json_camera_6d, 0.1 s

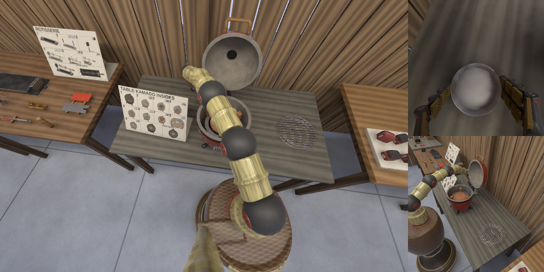R 15 -282 1163, 41 37 84, 10 89 -44, 102. Base. Camera 939, 0 -45 -89
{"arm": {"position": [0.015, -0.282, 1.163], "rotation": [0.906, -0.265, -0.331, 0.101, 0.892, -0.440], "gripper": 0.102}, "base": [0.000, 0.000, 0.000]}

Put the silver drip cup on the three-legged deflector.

{"arm": {"position": [0.014, -0.285, 1.157], "rotation": [0.906, -0.265, -0.330, 0.101, 0.892, -0.441], "gripper": 0.097}, "base": [0.000, 0.000, 0.000]}
